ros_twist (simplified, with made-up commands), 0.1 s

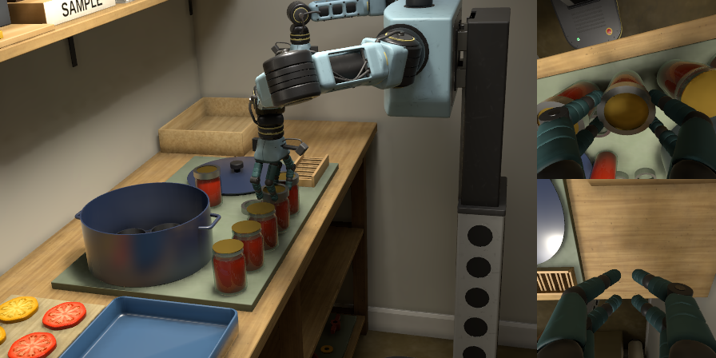R 448 -395 209, 0 0 -100, -1 -100 0, 13, tips 19 -14 131, 19 14 131, -19 14 131, -19 -14 131. L 358 209 119, 1 -1 -100, 22 98 -1, 51, tips 20 33 130, 19 -35 131, -19 -34 131, -19 34 131. Base. Camera -148 1719 777, 30 -88 -37, -95 -30 -6

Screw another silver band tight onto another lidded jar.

right_twist: {linear: {x: 0.000, y: 0.000, z: 0.000}, angular: {x: 0.00, y: 0.00, z: 0.00}}
right_gripper: {position: 0.012}
right_thumb: {thumb_x: 0.000, thumb_y: 0.000, thumb_z: 0.000}
right_index: {index_x: 0.000, index_y: 0.000, index_z: 0.000}
right_middle: {middle_x: 0.000, middle_y: 0.000, middle_z: 0.000}
right_ring: {ring_x: 0.000, ring_y: 0.000, ring_z: 0.000}
left_twist: {linear: {x: 0.000, y: 0.000, z: 0.000}, angular: {x: 0.00, y: 0.00, z: -2.04}}
left_gripper: {position: 0.036}
left_thumb: {thumb_x: 0.000, thumb_y: 0.000, thumb_z: 0.000}
left_index: {index_x: 0.000, index_y: 0.000, index_z: 0.000}
left_middle: {middle_x: 0.000, middle_y: 0.000, middle_z: 0.000}
left_ring: {ring_x: 0.000, ring_y: 0.000, ring_z: 0.000}
cmd_vel: {linear: {x: 0.000, y: 0.000}, angular: {z: 0.00}}
